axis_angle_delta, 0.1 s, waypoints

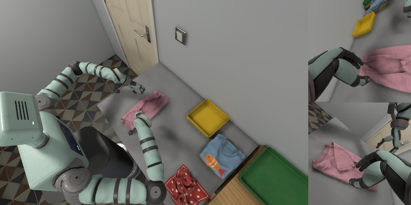R 442 -87 146, 1 1 -100, 29 96 1, 31, tips 12 18 104, 18 61 105, 4 61 105. L 555 80 154, 2 -1 -100, -76 65 -2, 30, tips 13 -18 104, 18 -60 105, 4 -61 105. Base. Camera 371 -455 983, 22 43 -88, 77 -63 -11

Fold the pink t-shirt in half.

right position: -2.3 0.6 -3.0; rotation: 0.04 -0.01 -1.00 14.2; gripper: 3.1; thumb: 0.0 0.0 0.0; index: 0.0 -0.1 0.0; middle: 0.0 0.0 0.0
left position: -5.3 0.7 -2.8; rotation: -0.12 -0.16 0.98 6.4; gripper: 3.0; thumb: 0.0 0.0 0.0; index: 0.0 -0.1 0.0; middle: 0.0 0.0 0.0
base: 0.0 0.0 0.0
